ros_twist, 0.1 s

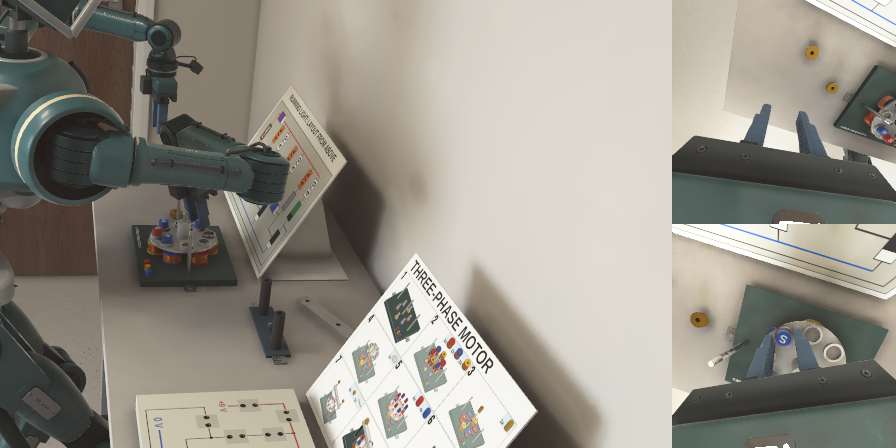R 402 -4 73, 30 6 -95, 18 -98 0, 28. L 439 281 177, 0 0 -100, -21 -98 0, 37. Base. Camera -470 -1583 896, 56 72 -41, 82 -56 13

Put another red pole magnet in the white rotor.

right_twist: {linear: {x: 0.002, y: -0.021, z: 0.080}, angular: {x: 0.00, y: 0.00, z: -0.09}}
right_gripper: {position: 0.028}
left_twist: {linear: {x: 0.000, y: 0.000, z: 0.000}, angular: {x: 0.00, y: 0.00, z: 0.00}}
left_gripper: {position: 0.037}
cmd_vel: {linear: {x: 0.000, y: 0.000}, angular: {z: 0.00}}
